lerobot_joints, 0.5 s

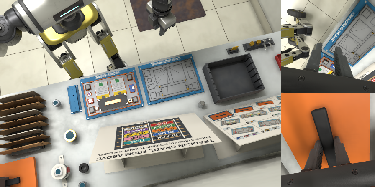R joints 65 73 -70 61 -95 84 -80, 422 -584 27, 0 0 -100, -92 38 0, 23. L joints 122 70 -102 130 -70 97 -30, 310 255 201, 0 0 -100, 100 -1 0, 25. Torso joints 327. Base. Camera 685 -84 989, -25 15 -96, 58 81 -2
{"right_j1.pos": 64.9, "right_j2.pos": 72.9, "right_j3.pos": -69.5, "right_j4.pos": 61.2, "right_j5.pos": -94.5, "right_j6.pos": 83.5, "right_j7.pos": -80.3, "right_grip.pos": 21, "left_j1.pos": 121.8, "left_j2.pos": 69.8, "left_j3.pos": -101.9, "left_j4.pos": 130.5, "left_j5.pos": -69.9, "left_j6.pos": 96.9, "left_j7.pos": -29.6, "left_grip.pos": 23, "t1.pos": 326.8, "forward.pos": 0.0, "left.pos": 0.0, "turn_left.pos": 0.0}

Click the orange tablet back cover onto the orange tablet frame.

{"right_j1.pos": 71.2, "right_j2.pos": 75.0, "right_j3.pos": -66.8, "right_j4.pos": 65.2, "right_j5.pos": -96.4, "right_j6.pos": 92.6, "right_j7.pos": -78.4, "right_grip.pos": 12, "left_j1.pos": 121.8, "left_j2.pos": 69.8, "left_j3.pos": -101.9, "left_j4.pos": 130.5, "left_j5.pos": -69.9, "left_j6.pos": 96.9, "left_j7.pos": -29.6, "left_grip.pos": 23, "t1.pos": 326.9, "forward.pos": 0.0, "left.pos": 0.0, "turn_left.pos": 0.0}
